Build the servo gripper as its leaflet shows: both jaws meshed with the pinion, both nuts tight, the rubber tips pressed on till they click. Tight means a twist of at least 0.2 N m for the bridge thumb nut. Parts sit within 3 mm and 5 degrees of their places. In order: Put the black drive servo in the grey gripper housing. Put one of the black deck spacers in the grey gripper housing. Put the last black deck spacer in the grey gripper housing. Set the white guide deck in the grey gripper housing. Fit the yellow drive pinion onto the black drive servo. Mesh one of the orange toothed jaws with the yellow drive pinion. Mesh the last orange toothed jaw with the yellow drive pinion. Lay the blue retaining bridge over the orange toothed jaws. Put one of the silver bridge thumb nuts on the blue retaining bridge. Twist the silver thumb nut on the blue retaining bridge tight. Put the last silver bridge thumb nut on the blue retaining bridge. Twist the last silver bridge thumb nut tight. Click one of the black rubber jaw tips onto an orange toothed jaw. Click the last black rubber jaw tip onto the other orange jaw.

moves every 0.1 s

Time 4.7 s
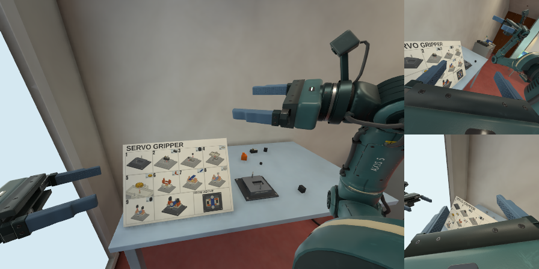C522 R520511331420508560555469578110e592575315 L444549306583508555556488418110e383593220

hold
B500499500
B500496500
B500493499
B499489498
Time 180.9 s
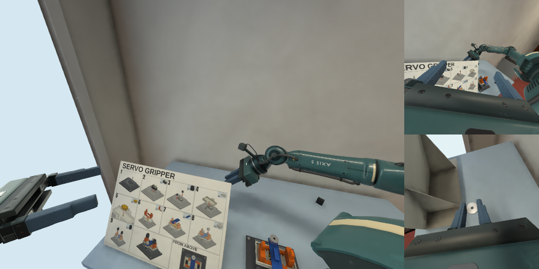C522 R520596360431569520528500596023e612546298 L444549306583508555556488418110e383592219

B455473500
B450470500
B447468500
B444467500
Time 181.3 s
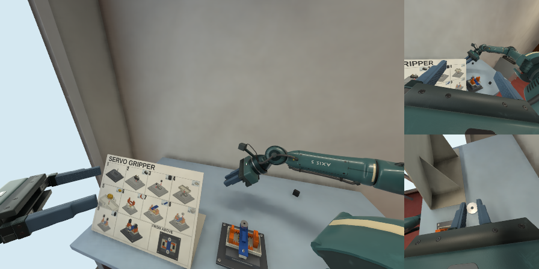C522 R520596360431569520528500596023e612546298 L444549306583508555556488418110e383592219

B442466501
B441465501
B442465500
B443467500
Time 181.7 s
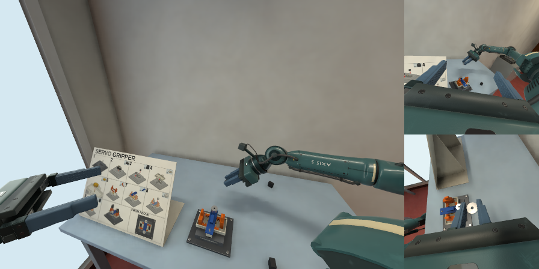C522 R520596360431569520528500596023e612546298 L444549306583508555556488418110e383592219

B446469500
B450470500
B453472500
B459476500
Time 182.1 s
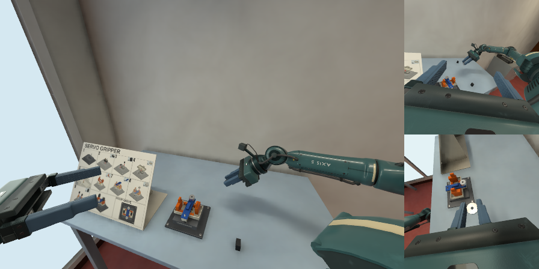C522 R520596360431569520528500596023e612546298 L444549306583508555556488418110e383592219

B465479500
B472483500
B478487500
B486492500
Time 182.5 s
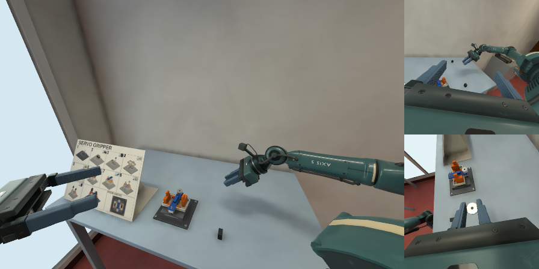C522 R520596360431569520528500596023e612546298 L444549306583508555556488418110e383592219

B494497500
hold
R499500501
hold
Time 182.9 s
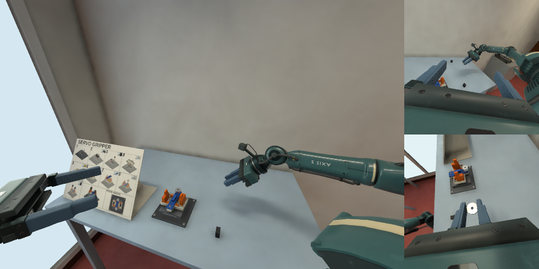C522 R520596360431569520528500596023e612546298 L444549306583508555556488418110e383592219

hold
hold
hold
L491509497498496503500
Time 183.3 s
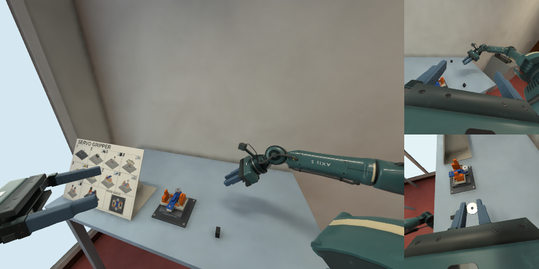C522 R520596360431569520528500596023e612546298 L443549306583509556556488418110e383592219

L480519495496492507500
L472527493495490510500
L469530491494489511500
L468532491492488511500
